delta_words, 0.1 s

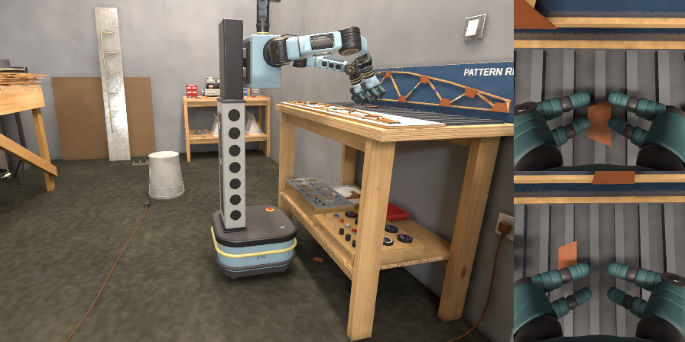R 614 107 1657, 41 91 10, 24 0 -97, 20, tips 19 -19 109, 19 18 110, -19 18 109, -19 -18 109. L 615 139 1852, 41 91 10, 24 0 -97, 20, tips 19 18 109, 19 -18 109, -19 -19 109, -19 19 109. Base. Camera 998, 0 28 96, 100 0 0

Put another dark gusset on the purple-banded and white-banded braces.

R right 3 up 1 away 5 tipaway 0 open 7t500497500i500504500m500504500r500496500 L right 0 close 8t500495500i500505500m500499500r500501500 B500500500
